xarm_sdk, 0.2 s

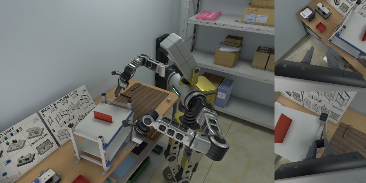R 451 -264 1125, 50 -6 -87, -12 -99 0, 25. L 490 281 1183, 51 -18 -84, -34 -94 0, 43. Base. Camera 594 955 1943, -20 -81 -55, -97 26 -3
right.set_servo_cartesian([450.9, -263.5, 1125.1, 180.0, -29.9, -6.9])
right.set_gripper_position(191)
left.set_servo_cartesian([490.4, 280.9, 1182.8, -179.9, -32.8, -19.9])
left.set_gripper_position(330)
base.move(0.0, 0.0, 0.0)

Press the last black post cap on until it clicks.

right.set_servo_cartesian([469.0, -216.7, 1140.9, 179.9, -29.9, 0.9])
right.set_gripper_position(8)
left.set_servo_cartesian([490.5, 281.0, 1182.8, -179.9, -32.9, -19.9])
